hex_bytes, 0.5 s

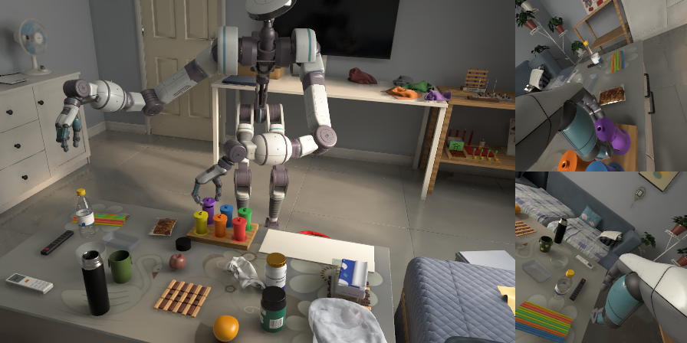R -778 613 1583, -1 100 -7, -20 -7 -98, 27, tips 21 25 153, 22 90 154, 9 54 93. L -196 827 1533, 0 100 -1, 94 1 35, 52, tips 21 -16 153, 30 -88 155, 6 -88 155. Camera 967, 1 41 91, 100 -3 0

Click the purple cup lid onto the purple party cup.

802801800800800800C6D8008008008008008008008008008067E68F3800800800B017F582480A7F77E2804800800800
